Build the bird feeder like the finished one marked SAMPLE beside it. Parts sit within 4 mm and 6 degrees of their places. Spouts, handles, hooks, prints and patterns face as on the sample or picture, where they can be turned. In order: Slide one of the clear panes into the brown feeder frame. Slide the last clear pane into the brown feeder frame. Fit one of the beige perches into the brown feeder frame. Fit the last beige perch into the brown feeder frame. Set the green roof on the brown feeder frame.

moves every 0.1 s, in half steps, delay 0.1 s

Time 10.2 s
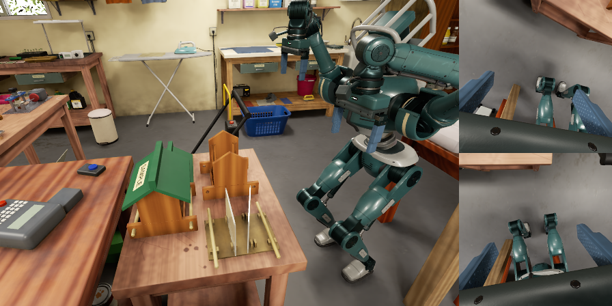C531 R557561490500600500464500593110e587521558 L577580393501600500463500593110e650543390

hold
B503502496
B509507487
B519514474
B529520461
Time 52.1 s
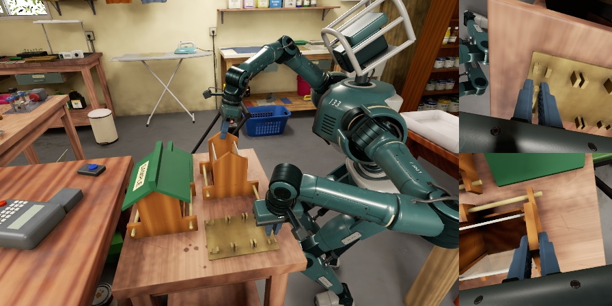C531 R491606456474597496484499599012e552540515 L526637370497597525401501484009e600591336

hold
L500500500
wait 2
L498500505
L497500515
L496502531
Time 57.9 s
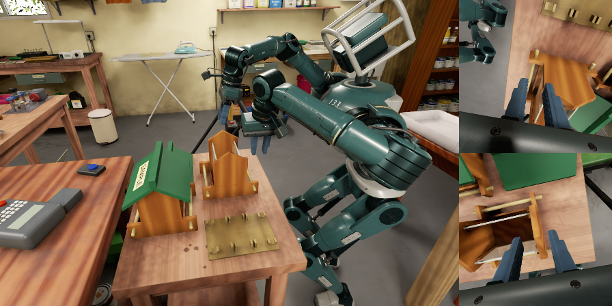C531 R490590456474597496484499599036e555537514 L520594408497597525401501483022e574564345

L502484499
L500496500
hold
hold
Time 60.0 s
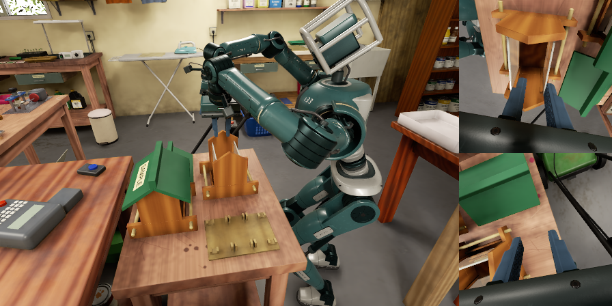C531 R472591481474597500498499600036e544537530 L492591428500597525400501497030e538561360

R513500554 L446528527496496500500
R512500552 L436532532496496500500
R509500543 L428536539496496500500
R506500528 L423540539496496500500e451486556
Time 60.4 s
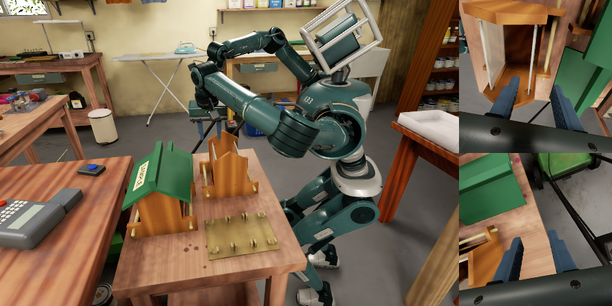C531 R474591493474597500498500600036e547534542 L479598435500598522400502494044e527558370

R503500514 L421542538496496500500e450490563
L421542538496494502500e449498566
L420544541496494502500
L420542541494496501500
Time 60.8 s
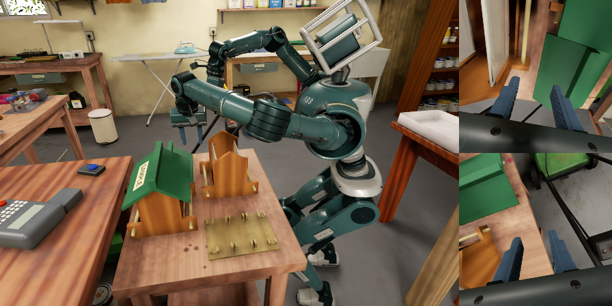C531 R475591496474597500498499600036e548533544 L464606442500598519400502491044e519557380

L425538538494496501500
L430534535496496502500
L443530528498496501500
L454524525498496501500
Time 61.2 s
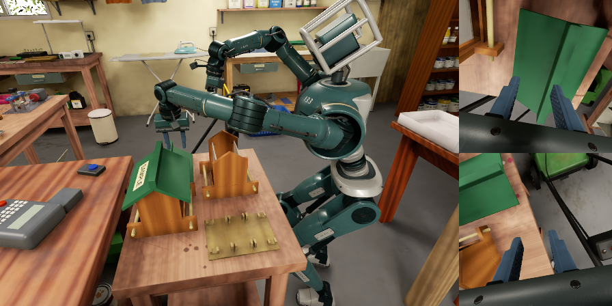C531 R475591496474597500498499600036e548533544 L448614450500599515401501488044e509561397

L466516518498498501500
L478510510
L490504503
hold
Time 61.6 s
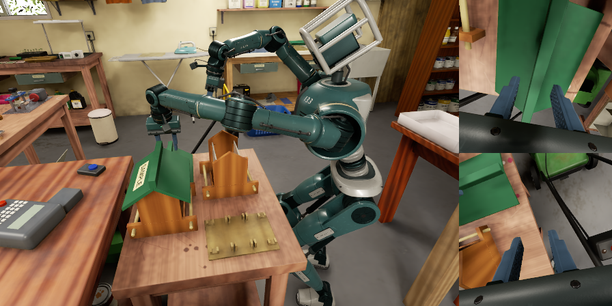C531 R475591496474597500498499600036e548533544 L441619454499599514401501486044e505565407

L500500500
hold
L500502500
L500508500
L500518500
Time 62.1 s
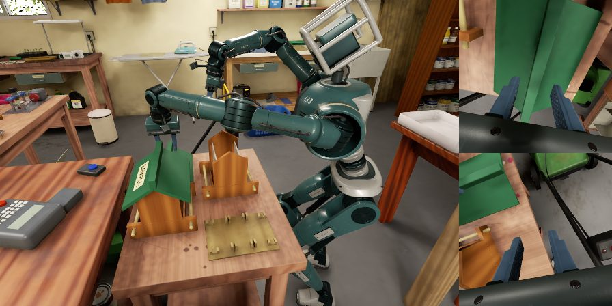C531 R475591496474597500498499600036e548533544 L441619455499599514401501486044e505565407

L500530500
L497536499
L499532498
L500524500498500501500
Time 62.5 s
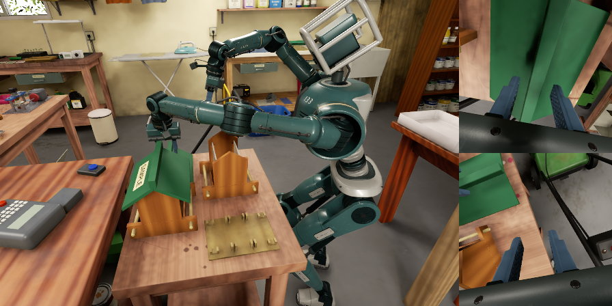C531 R475591496474597500498499600036e548533544 L440625454499599514401501486044e504567406

L501512502
hold
hold
L500500500500500500460
L500500500500500500460
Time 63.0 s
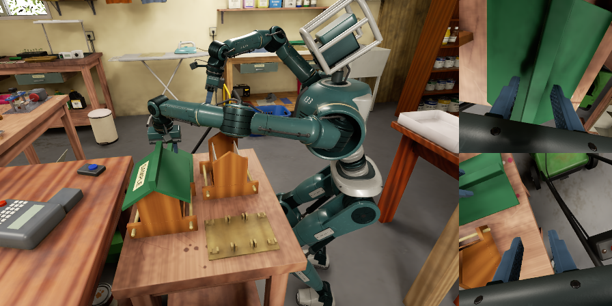C531 R475591496474597500498499600036e548533544 L440628455499599513401501486044e504568406

L500500500500500500460
L500500500500500500465
hold
hold
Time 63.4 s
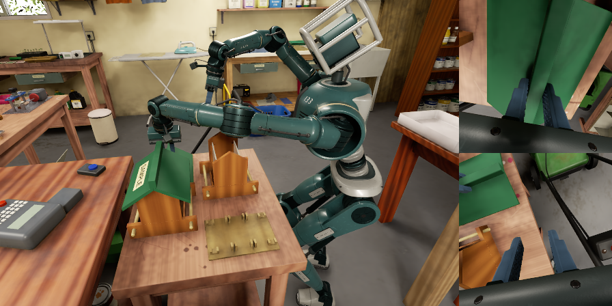C531 R475591496474597500498499600036e548533544 L441628455499599513401501486018e504568406

hold
hold
L500492500
L500482500
L501466502
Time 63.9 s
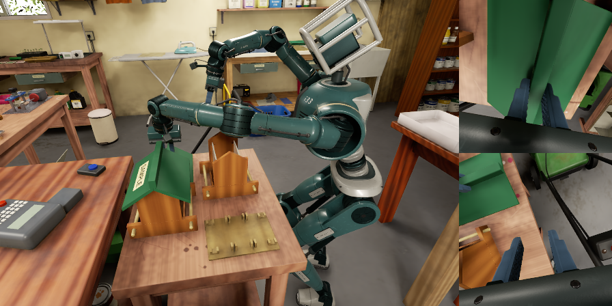C531 R475591496474597500498499600036e548533544 L440626454499599513401501486017e504568406

L505452504
L506434508e508466511
L507420510e510462515
L511408512500498500500e510460519
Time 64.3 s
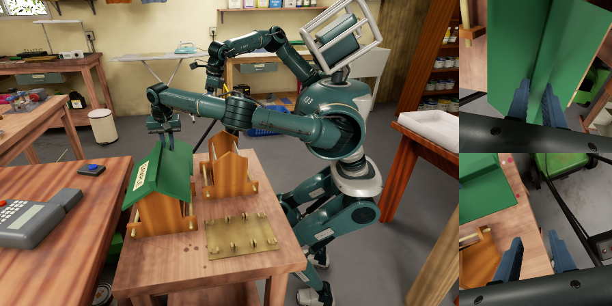C531 R475591496474597500498499600036e548533544 L441615456499599513401501486017e505564407

L515400515e512458523
L515396515e514458531
L517398516
L524408512
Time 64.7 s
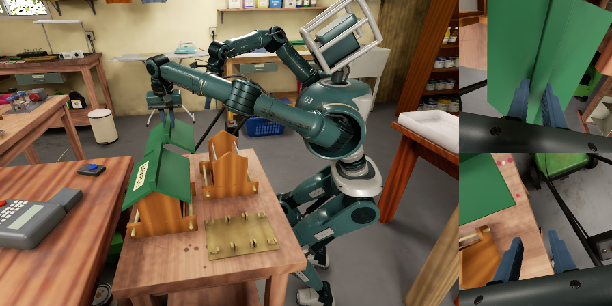C531 R475591496474597500498499600036e547533544 L445592459499599513401501485017e508553414

L534418504
L547436495
L561452488500498500500
L577470479
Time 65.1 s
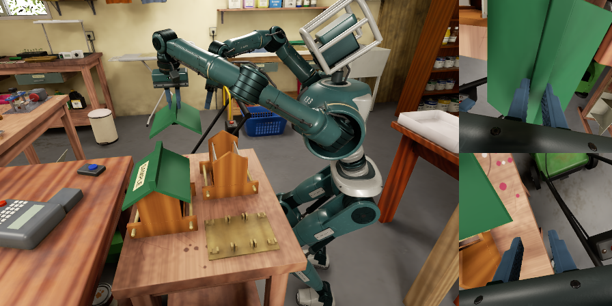C531 R475591496474597500498499600036e547533544 L452578459498599513401500485017e512547413

L588484473
L595496470e543486411
L597504466e545492415
L590516461e542504418
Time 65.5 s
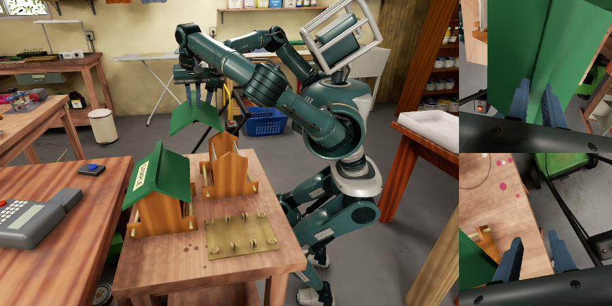C531 R475591496474597500498499600036e547533544 L474575452498599513401500485017e522542390

L581528457501498497500
L570538453
L560544452
L545544458
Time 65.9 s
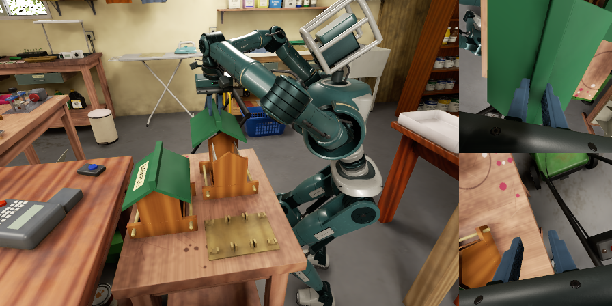C531 R475591496474597500498499600036e547533544 L488581444498599514401501484017e528546378

L533542464
L523532474
L514520484
L507508492
